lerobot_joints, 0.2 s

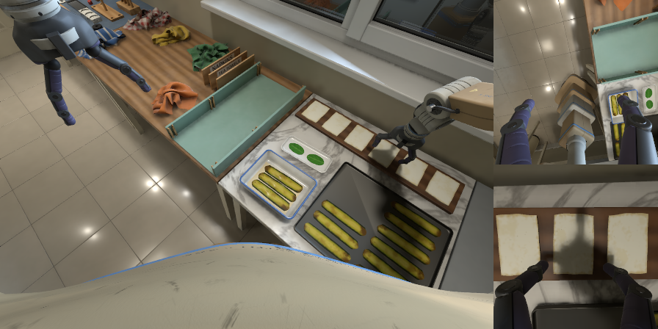R joints 79 38 -126 43 -46 12 -116, 479 -528 59, 14 -15 -98, -73 -69 0, 86, tips 0 -51 146, 0 51 147. L joints 141 29 -126 104 -72 39 -75, 378 269 397, 0 0 -100, 61 -79 0, 126, tips 0 75 146, 0 -74 147. Torso joints 591. Base. Head 0 60. Camera 84 -1 663, 49 0 -87, 0 -100 0
{"right_j1.pos": 78.8, "right_j2.pos": 37.7, "right_j3.pos": -125.8, "right_j4.pos": 42.6, "right_j5.pos": -46.0, "right_j6.pos": 12.2, "right_j7.pos": -115.7, "right_grip.pos": 68, "right_thumb_x.pos": 0.0, "right_thumb_y.pos": -51.4, "right_thumb_z.pos": 146.5, "right_index_x.pos": 0.0, "right_index_y.pos": 51.5, "right_index_z.pos": 146.8, "left_j1.pos": 140.8, "left_j2.pos": 29.2, "left_j3.pos": -126.4, "left_j4.pos": 104.4, "left_j5.pos": -72.0, "left_j6.pos": 39.1, "left_j7.pos": -74.8, "left_grip.pos": 100, "left_thumb_x.pos": 0.0, "left_thumb_y.pos": 74.6, "left_thumb_z.pos": 146.0, "left_index_x.pos": 0.0, "left_index_y.pos": -74.0, "left_index_z.pos": 146.6, "t1.pos": 590.7, "forward.pos": 0.0, "left.pos": 0.0, "turn_left.pos": 0.0, "pan.pos": -0.1, "tilt.pos": 60.1}

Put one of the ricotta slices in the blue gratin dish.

{"right_j1.pos": 77.8, "right_j2.pos": 37.4, "right_j3.pos": -125.7, "right_j4.pos": 42.1, "right_j5.pos": -44.7, "right_j6.pos": 12.0, "right_j7.pos": -115.8, "right_grip.pos": 69, "right_thumb_x.pos": 0.0, "right_thumb_y.pos": -51.6, "right_thumb_z.pos": 146.4, "right_index_x.pos": 0.0, "right_index_y.pos": 51.8, "right_index_z.pos": 146.8, "left_j1.pos": 140.7, "left_j2.pos": 29.1, "left_j3.pos": -126.4, "left_j4.pos": 104.4, "left_j5.pos": -72.0, "left_j6.pos": 39.1, "left_j7.pos": -74.9, "left_grip.pos": 100, "left_thumb_x.pos": 0.0, "left_thumb_y.pos": 74.6, "left_thumb_z.pos": 146.0, "left_index_x.pos": 0.0, "left_index_y.pos": -74.0, "left_index_z.pos": 146.6, "t1.pos": 590.7, "forward.pos": 0.0, "left.pos": 0.0, "turn_left.pos": 0.0, "pan.pos": -0.1, "tilt.pos": 60.0}
